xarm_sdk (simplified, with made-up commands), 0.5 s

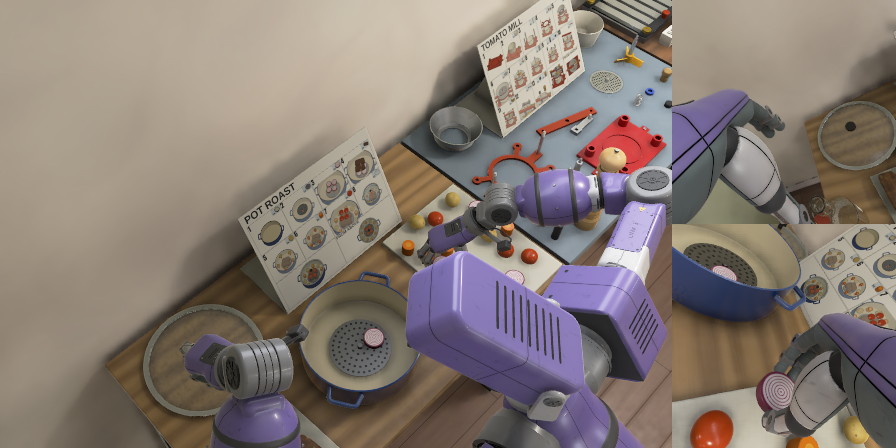R 422 -316 811, 0 0 -100, 78 63 0, 40, tips 15 18 125, 24 73 126, 6 73 125, -10 40 58. L 499 274 1167, 0 0 -100, -100 0 0, 96, tips 15 12 123, 23 -106 124, 6 -106 125, -10 -40 67. Base. Camera 86 533 2196, 35 -47 -81, -81 -59 -1
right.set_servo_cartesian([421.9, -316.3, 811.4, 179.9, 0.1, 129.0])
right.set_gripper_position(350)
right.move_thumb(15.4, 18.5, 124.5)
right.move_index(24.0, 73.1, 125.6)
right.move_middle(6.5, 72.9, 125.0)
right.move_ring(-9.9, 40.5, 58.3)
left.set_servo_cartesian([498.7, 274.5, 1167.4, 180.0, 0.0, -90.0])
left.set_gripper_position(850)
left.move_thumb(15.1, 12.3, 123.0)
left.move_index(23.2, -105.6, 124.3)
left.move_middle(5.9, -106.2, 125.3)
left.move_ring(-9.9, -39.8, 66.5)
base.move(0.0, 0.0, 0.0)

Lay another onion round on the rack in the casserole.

right.set_servo_cartesian([424.7, -278.9, 840.5, 179.9, 0.0, 131.8])
right.set_gripper_position(220)
right.move_thumb(15.2, 26.6, 123.6)
right.move_index(23.7, 69.1, 125.1)
right.move_middle(6.4, 68.8, 124.0)
right.move_ring(-9.9, 41.2, 57.0)
left.set_servo_cartesian([498.6, 274.5, 1167.4, 180.0, 0.0, -90.0])
left.move_thumb(15.1, 12.0, 123.1)
left.move_index(22.6, -105.7, 124.2)
left.move_middle(5.5, -106.2, 125.3)
left.move_ring(-9.9, -39.8, 66.4)
base.move(0.0, -0.3, 0.0)
